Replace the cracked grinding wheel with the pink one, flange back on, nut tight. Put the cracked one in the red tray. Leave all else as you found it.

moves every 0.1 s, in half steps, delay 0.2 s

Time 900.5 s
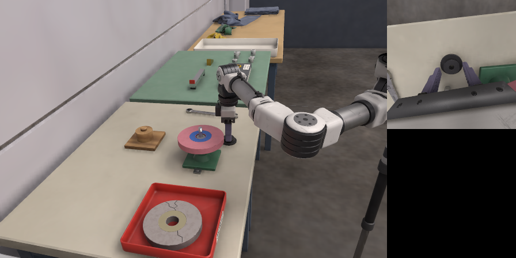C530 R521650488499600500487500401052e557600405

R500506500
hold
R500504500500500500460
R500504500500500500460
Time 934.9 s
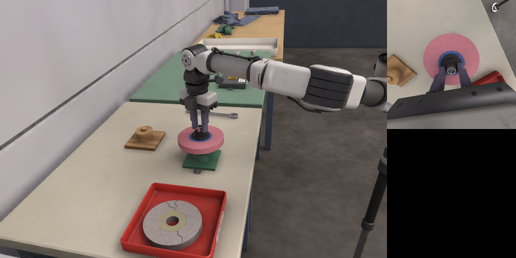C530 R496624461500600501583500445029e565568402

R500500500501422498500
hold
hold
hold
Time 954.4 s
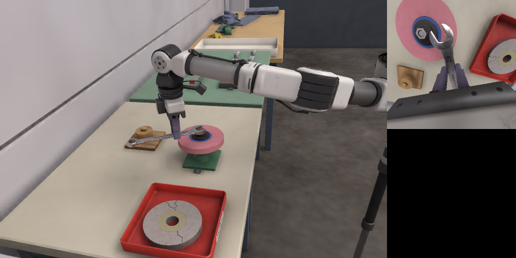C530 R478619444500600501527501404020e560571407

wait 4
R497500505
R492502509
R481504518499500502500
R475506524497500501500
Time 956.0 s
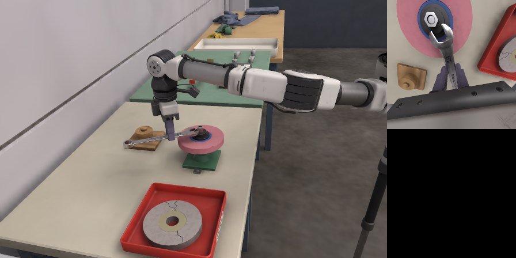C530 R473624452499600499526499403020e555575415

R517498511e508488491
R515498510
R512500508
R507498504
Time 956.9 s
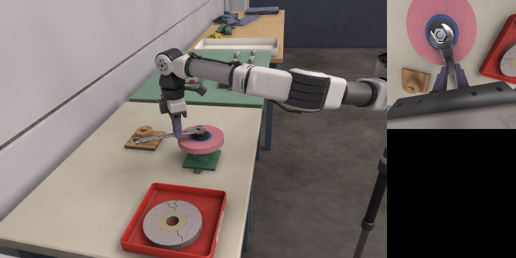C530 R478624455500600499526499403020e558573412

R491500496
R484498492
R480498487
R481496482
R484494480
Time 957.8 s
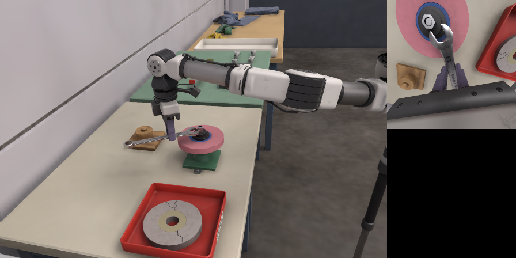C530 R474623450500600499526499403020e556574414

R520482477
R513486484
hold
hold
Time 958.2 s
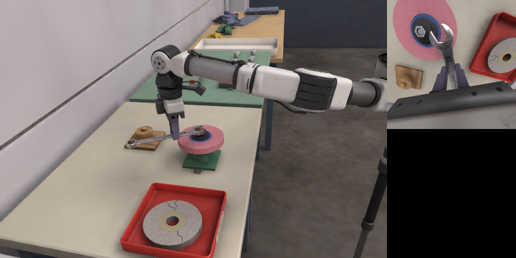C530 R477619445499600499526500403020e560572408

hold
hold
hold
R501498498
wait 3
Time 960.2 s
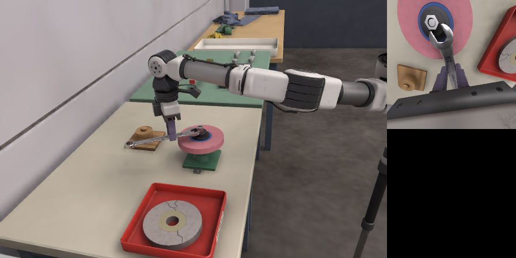C530 R474624452500600499526499404020e556574415

R516498508
R512500508
R507498504
R503498502
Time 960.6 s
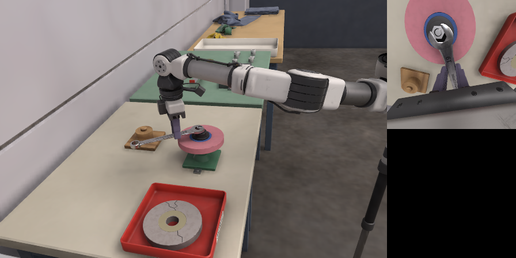C530 R478624455500600500527500404020e557573412

hold
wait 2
R497500498
R492500494
R485498490
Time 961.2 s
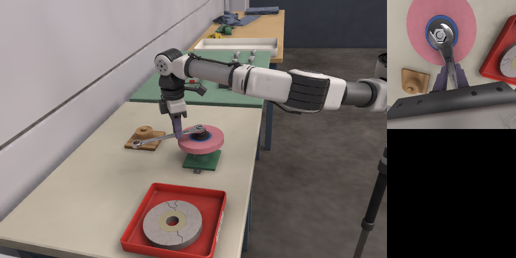C530 R478624455500600500526500404020e557573412

R480498487
R481496482
R484494480
R495488475
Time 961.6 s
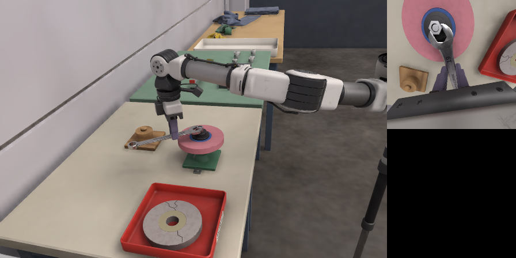C530 R475624453500600500526500404020e556574413

R508482474
R517476471e520478473
R522476471
R520482477
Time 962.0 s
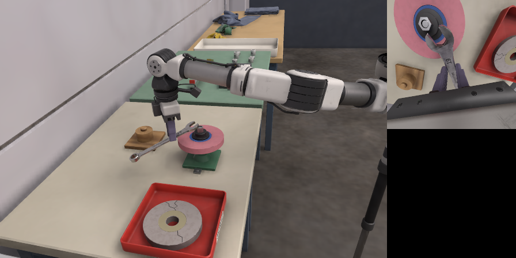C530 R475622448500600500526500404020e557574413

R514488486
hold
R501496498
hold
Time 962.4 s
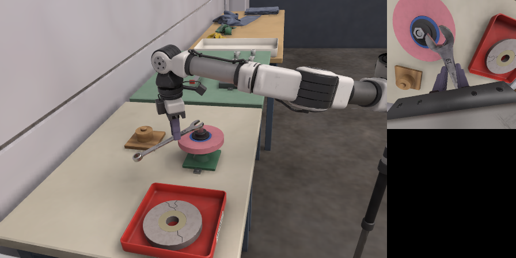C530 R478619444500600500526500404020e560571408

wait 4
R496500502498500506500
R490502508497500512500
R483504515493500522500
R476504522490502529500
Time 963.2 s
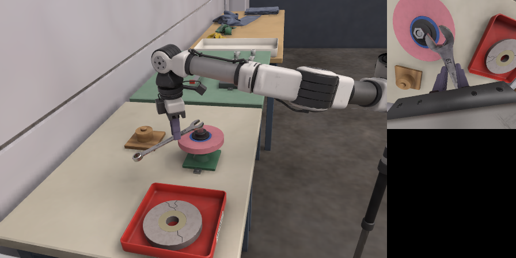C530 R478619444499600499526500404020e560570407

R472506525490502534500
R475508524491502532500
R484514521495502523500e508492491
R496518517498502513500
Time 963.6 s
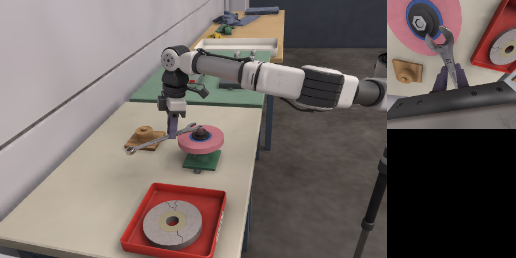C530 R473620448481598494526499403020e562569405

R508516513498500506500
R516510513
R518504512
R518500512e504508491
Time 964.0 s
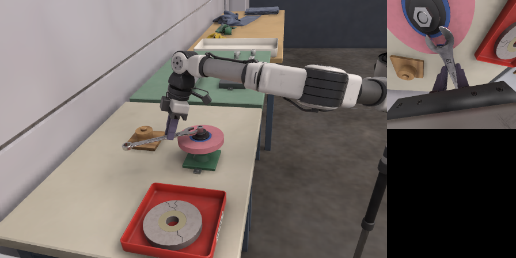C530 R472623451470595491525499403020e564568403

R519500510e502514489
R523500513e501514491
R524496514
R521494512
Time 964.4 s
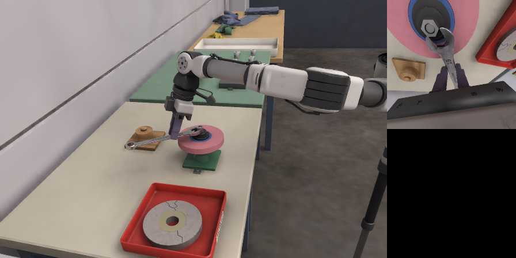C530 R474624453468594491525499403021e564569402

hold
hold
hold
R511498509
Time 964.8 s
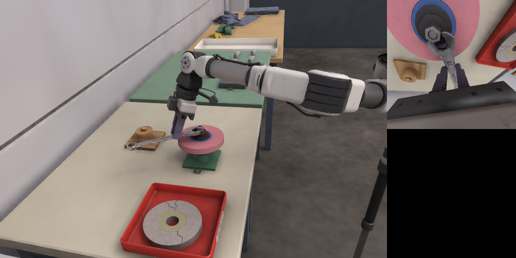C530 R476624454468594490526499403021e565570401

R506498506
R497498501
R489496495
R483494486
R483494479
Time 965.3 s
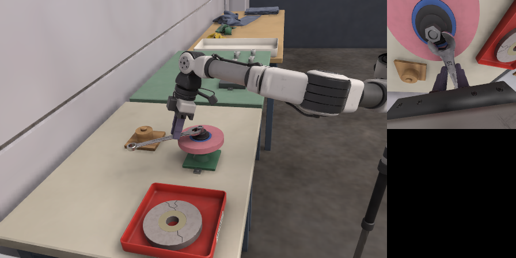C530 R475624454470595491525499403020e564571402

R495488475
R507480471
R517476471
R522476471
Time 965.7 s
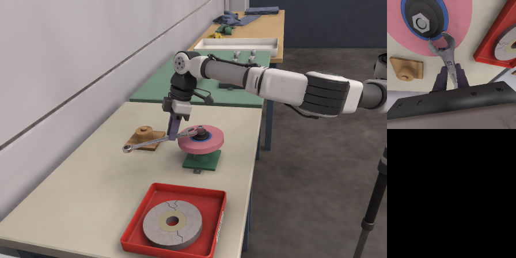C530 R474623450470595491525499403020e564571401

R520482477
R514488486
R506494494
hold
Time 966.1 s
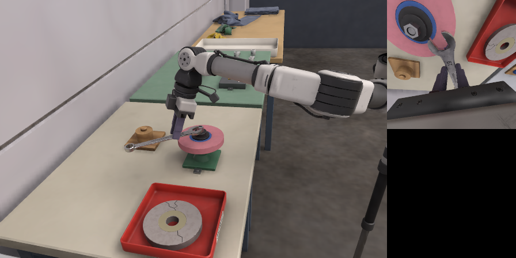C530 R477618444470595491525499403020e568569397

hold
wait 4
R508492510501504503500e506488499
R518484524501508503500e507486497
R532476545499512504500e504502493
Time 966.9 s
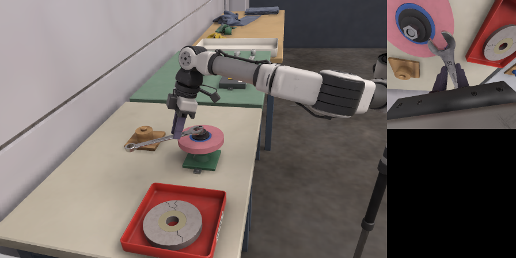C530 R478618444470595491525499403020e568569396

R543476562499514504500e502508494
R551484575499516504500
R554492579499514504500
R557500581499512504500
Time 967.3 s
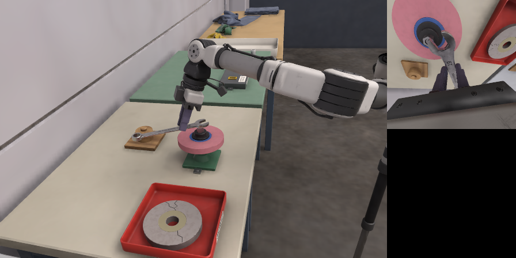C530 R485614454466594494517500401020e570568395

R555506580499510504500e494490513
R556510578499510504500e486506514
R555514577501510503500e476524518
R554520579501510503500
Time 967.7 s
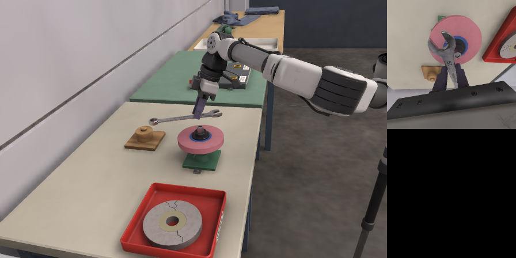C530 R495614468463593496509499400020e569567396

R553526576501508503500
R553530576499508504500
R551536572501508503500e477504535
R549544568499506502500e475504541
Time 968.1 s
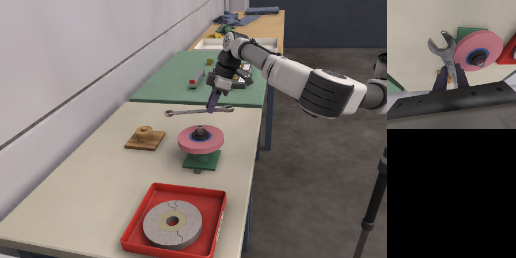C530 R506618483461592498503500400020e564571401

R546552564e474512540
R541560558500502500500e472520542
R535568549502502501500e475526534
R528574538e478530529
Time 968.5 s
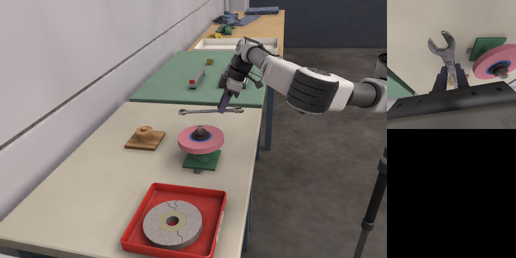C530 R517628498460591499499499400020e558573411

R522574529e481532526
R514564519e485530519
R508552510e490524512
R504540505
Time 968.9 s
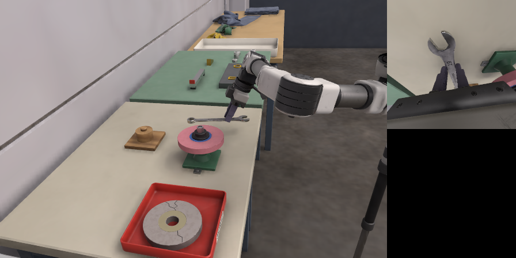C530 R522641505459591500498499400020e554578415

R501528503
R502518501
R500510500
hold
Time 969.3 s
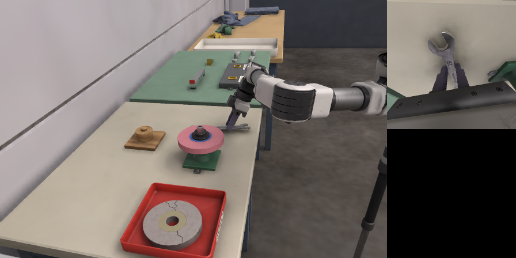C530 R523650507459591500498499400020e553583417

hold
hold
R501500498500500500517
hold
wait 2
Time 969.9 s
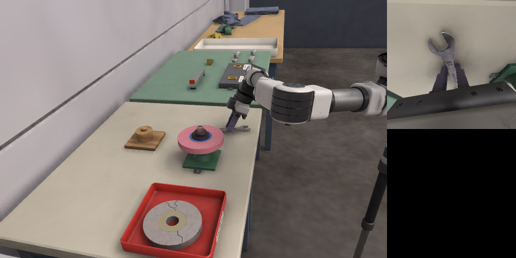C530 R523652507459591500498499400020e553583417

hold
hold
R498500499499500497500
R497500501499500494500
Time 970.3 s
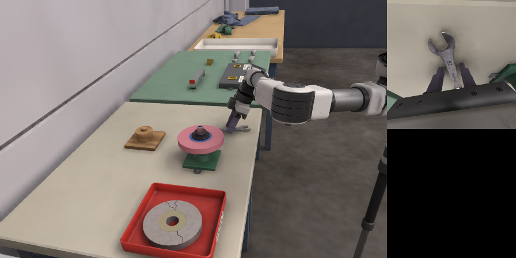C530 R523652507459591500498500400037e553583417

R497500501500500486500
R497500501501500477500
R497500501501500469500
R497502501500500467500e495510511
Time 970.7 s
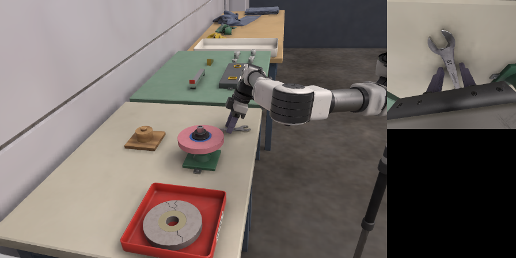C530 R523652507468595500498499400037e552585417

R497506501499500466500
R497506501499500468500
R497508501499500473500
R497506501500500481500
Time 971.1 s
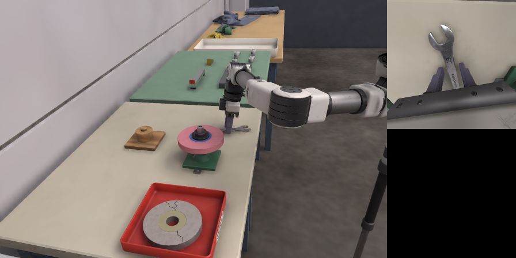C530 R522653507490600499498499400037e551588420

R499504502501500488500
hold
R500502500
hold
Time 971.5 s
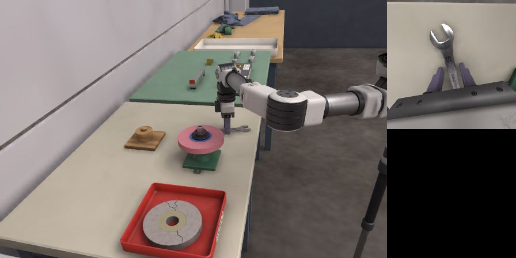C530 R522653507500600500498500400037e550590421

hold
R500502500499500502462
hold
R500504500
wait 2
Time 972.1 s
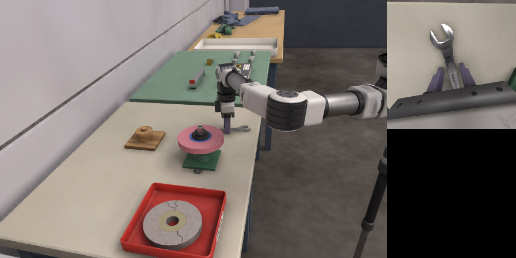C530 R522653507500600499498499400037e550590421

hold
hold
hold
hold
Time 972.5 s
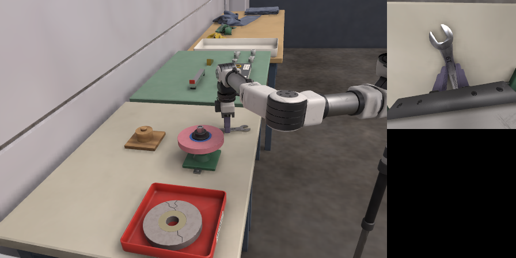C530 R522653507500600500498500400020e550590421

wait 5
R498498499
R499488497
R498468496
R496446492
R493430486e507462493
R488422478500498500500e510456488
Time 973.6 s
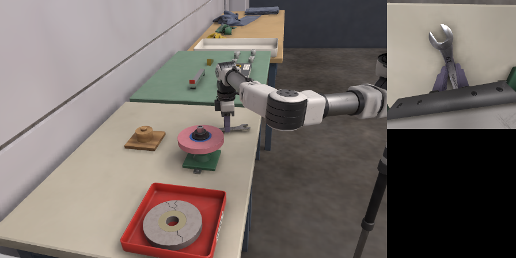C530 R522651507500600499498499400020e551589421

R483422467500496500500e513458484
R477426458500494500500e515466477
R474434449500492500500e518468473
R469440441500488500500
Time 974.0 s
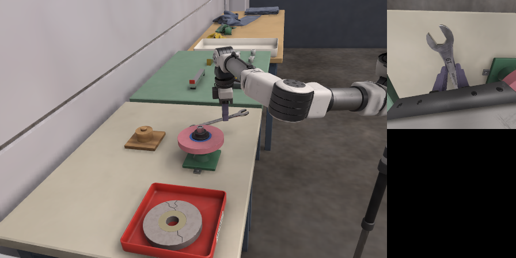C530 R519636502500600499499499400020e552582418

R466448435500484500500
R463456430500484500500
R460464426500484500500
R459468425500482500500e520484470
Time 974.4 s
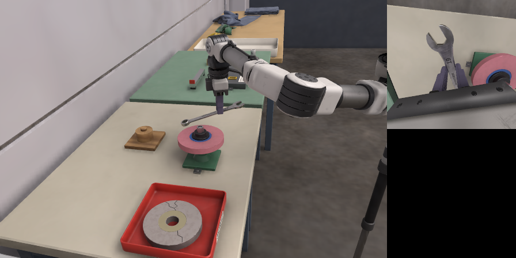C530 R513624491500600500507500400020e556576412

R458474422499482502500e522482471
R459478420499482502500
R459484420500482500500
R456486421500482500500
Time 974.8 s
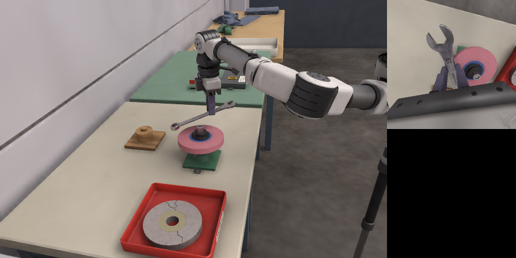C530 R505617476500600500519500402020e560574406

R456492421500480500500e511496483
R458494419499480502500e510496485
R458500419499478502500e509498487
R460504423499476502500e504504491
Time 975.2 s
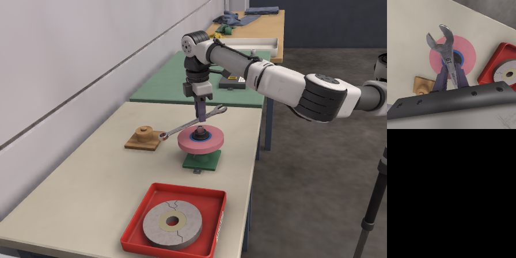C530 R496615460500600500532500405020e563574402

R463510432500472500500e502506494
R468514443500472500500e501508496
R479514460500478500500
R488510475499486502500
